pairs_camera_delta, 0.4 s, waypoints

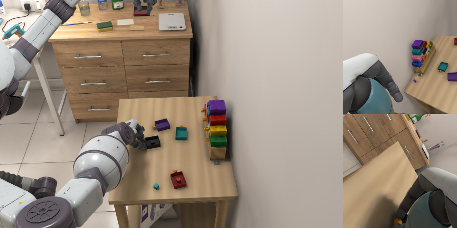R -119 117 1346, 44 54 72, -12 -75 65, 1, tips 20 42 153, 24 72 154, 8 55 92. L -115 -442 1372, 1 72 69, -84 -37 40, 12, tips 21 -36 153, 23 -81 155, 9 -54 93. Base. Camera 1834, -1 -72 -69

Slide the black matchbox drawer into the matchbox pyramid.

R: position x=+0 y=-13 z=-13 rotation rx=-0.5 ry=-0.7 rz=+0.7 grip=-1 thumb thumb_x=+2 thumb_y=+4 thumb_z=-1 index index_x=+0 index_y=-4 index_z=-1 middle middle_x=+0 middle_y=+0 middle_z=-6 | L: position x=+0 y=+0 z=+0 grip=-1 thumb thumb_x=+0 thumb_y=+0 thumb_z=+0 index index_x=+0 index_y=+0 index_z=+0 middle middle_x=-1 middle_y=+0 middle_z=-1 | base forward=+0 left=+0 turn_left=+0.0
